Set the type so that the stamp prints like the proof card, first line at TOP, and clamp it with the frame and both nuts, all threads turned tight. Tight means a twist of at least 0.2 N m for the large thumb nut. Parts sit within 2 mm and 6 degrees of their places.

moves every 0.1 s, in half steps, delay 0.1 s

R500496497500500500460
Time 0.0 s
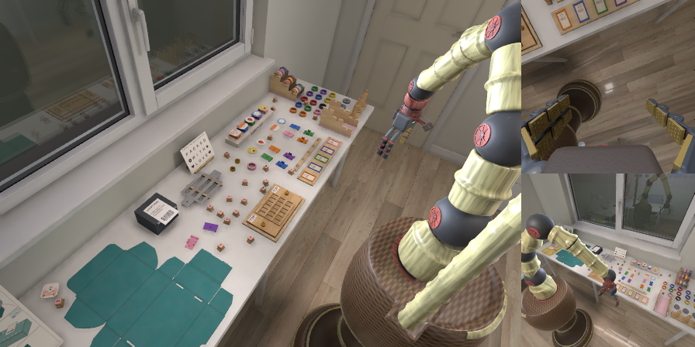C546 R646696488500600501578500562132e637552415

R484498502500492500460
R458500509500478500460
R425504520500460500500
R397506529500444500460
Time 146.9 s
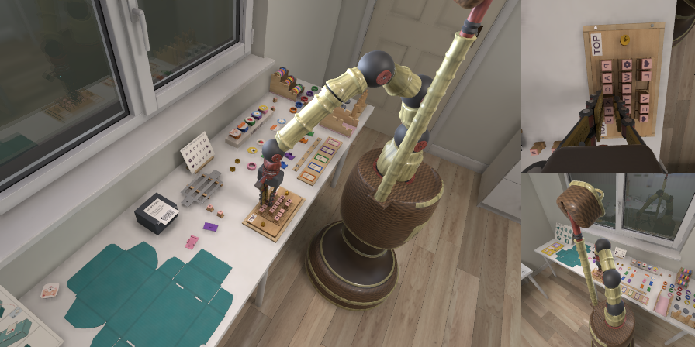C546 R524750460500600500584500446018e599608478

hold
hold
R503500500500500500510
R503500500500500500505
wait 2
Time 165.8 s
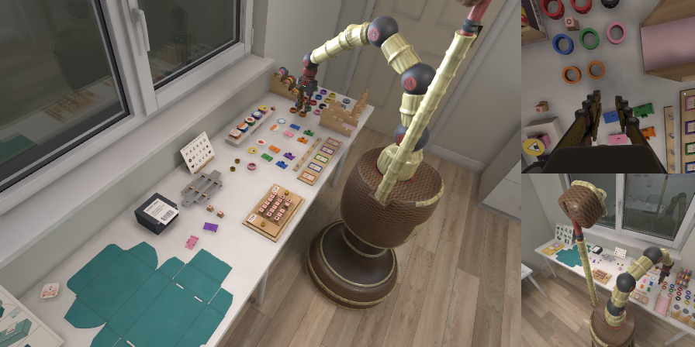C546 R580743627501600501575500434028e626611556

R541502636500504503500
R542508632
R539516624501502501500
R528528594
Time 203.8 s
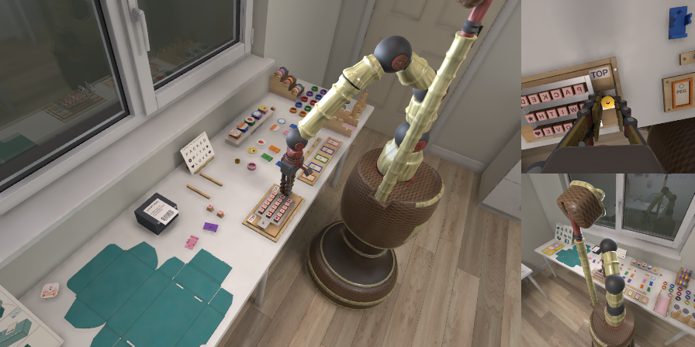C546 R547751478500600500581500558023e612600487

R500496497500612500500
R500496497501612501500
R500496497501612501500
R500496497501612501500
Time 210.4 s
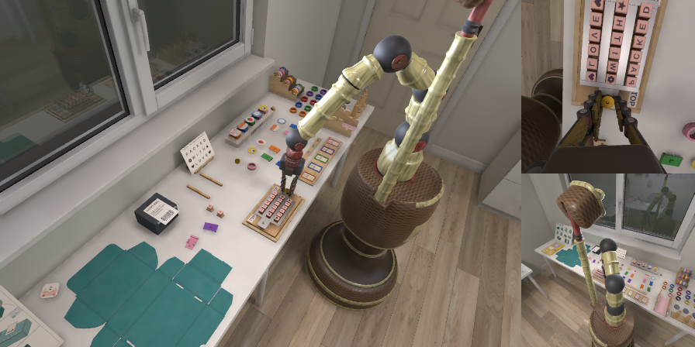C546 R547751478500600500417500556023e611600487

R501496499501614501500
R501496499501614501500
R501496499501612501500
R501496499501614501500
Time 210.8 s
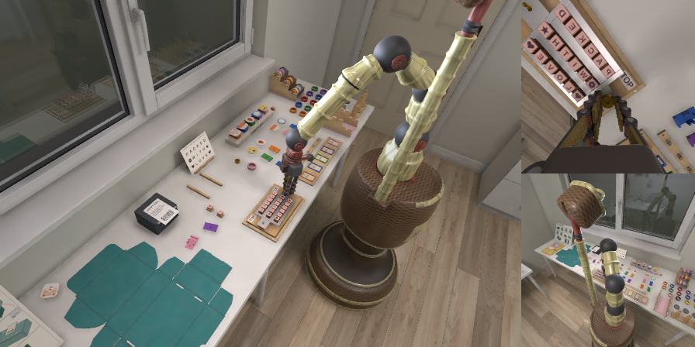C546 R547751478500600500483500598023e611600487

R501496499501614501500
R501496499501614501500
R500496497501612501500
R500496497501614501500
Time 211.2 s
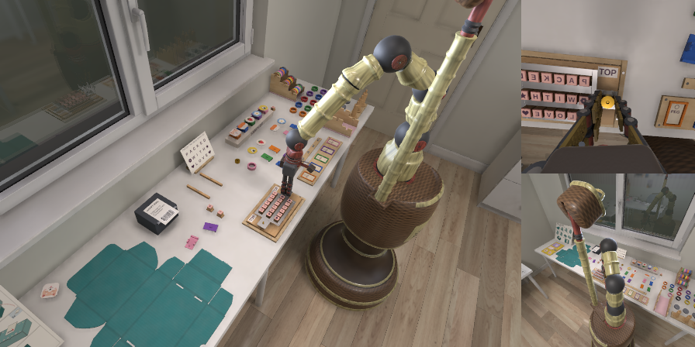C546 R547751478500600500559500581023e611600487

R500496497501614501500
R500496497501614501500
R500496497501612501500
R500496497501612501500
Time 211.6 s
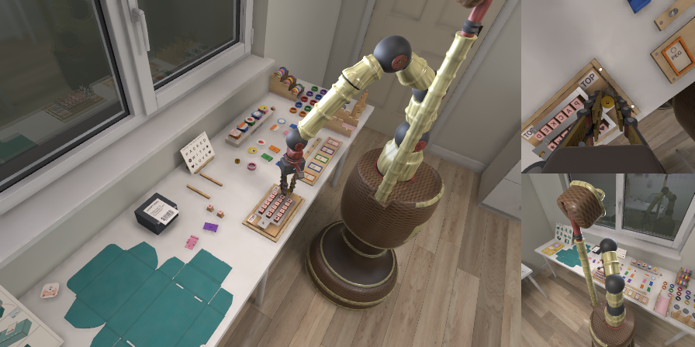C546 R547751478500600501599500513023e611600487

R500496497500614503500
R500496497500614503500
R499496499500614503500
R499496499501614501500
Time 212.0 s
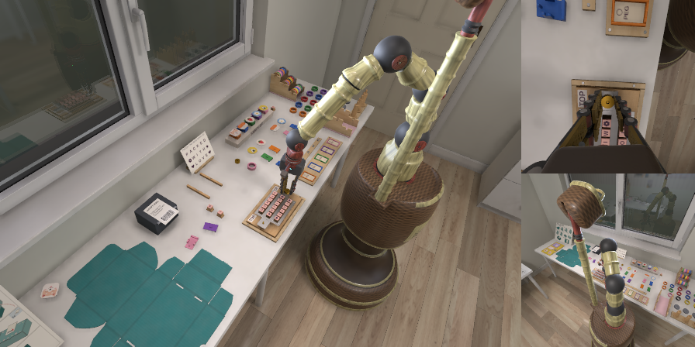C546 R547751478500600500584500446023e611600487

R500496500501590501500
R500496500500546503500
Re504512499
hold
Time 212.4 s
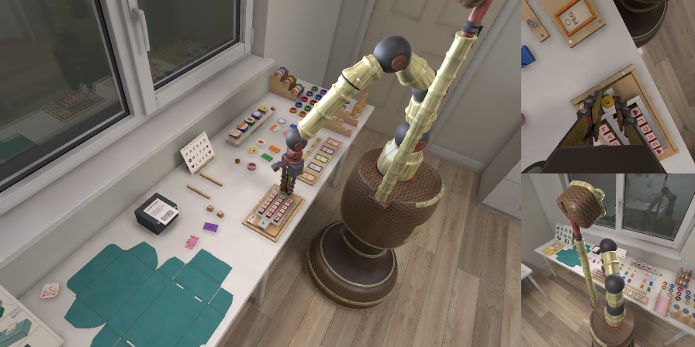C546 R547751478500600500547500412023e612600487

hold
hold
R500496500500500500510
R500496500500500500506
hold
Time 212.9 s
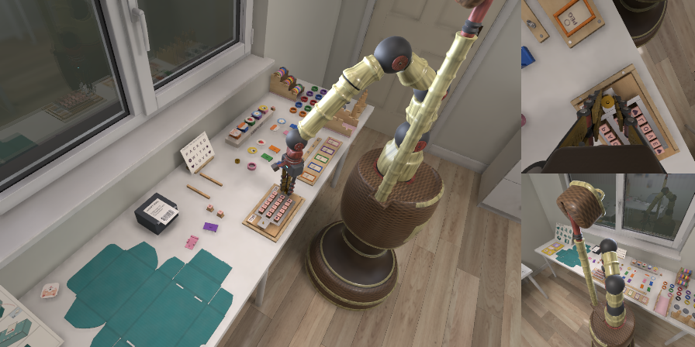C546 R547751478501600500547500412023e612601487

hold
hold
hold
R504498499500476500500
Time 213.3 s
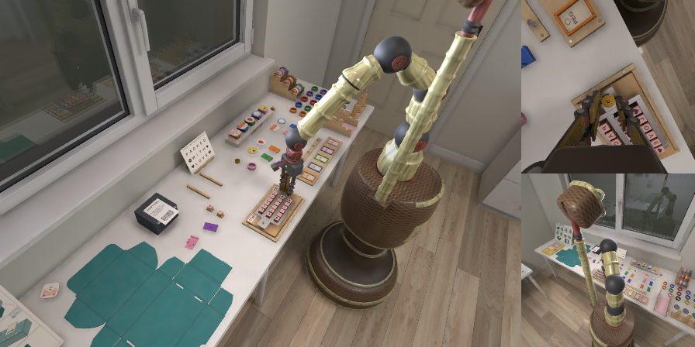C546 R547751478500600500547500412029e612601487

R504498499500432500500
R503498500500400500500
R503496500499388501500
R503496500499388501500
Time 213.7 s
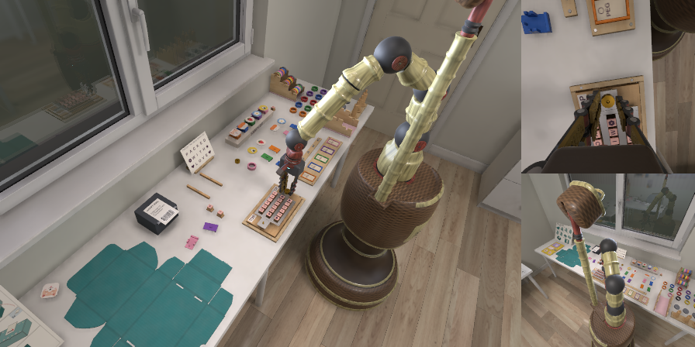C546 R547751478500600500589500454029e612601487

R503496500500386500500
R503496500500386500500
R501496499499386499500
R501496501499388499500
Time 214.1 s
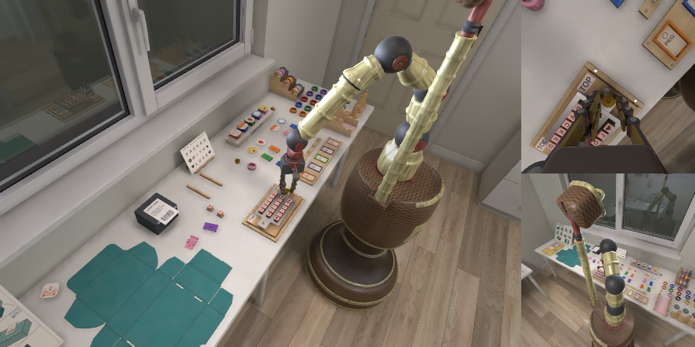C546 R547751478500600500595500532029e612600487

R501498501500388500500
R503498500500388500500
R504496499500386500500
R503496500499386499500
